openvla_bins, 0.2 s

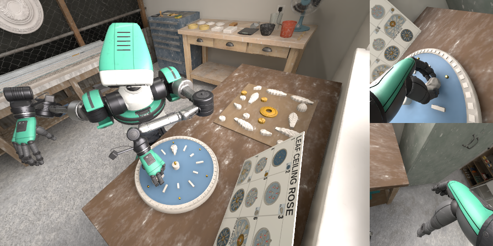R -541 104 654, 11 71 69, 12 68 -72, 96, tips 15 -12 123, 21 106 124, 4 107 126, -12 107 121, -28 104 102. L -127 240 714, 10 72 68, -64 -48 60, 26, tips 15 -26 124, 24 -68 125, 6 -67 124, -10 -42 56, -22 -42 51. Base. Camera 1486, -10 -73 -68

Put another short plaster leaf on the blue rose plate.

128 128 128 128 128 128 255 128 128 128 128 128 128 128 128 128 128 128 128 128 128 128 128 128 128 128 128 128 71 127 139 131 129 122 130 128 122 130 128 128 128 128 128 128 128 128 128
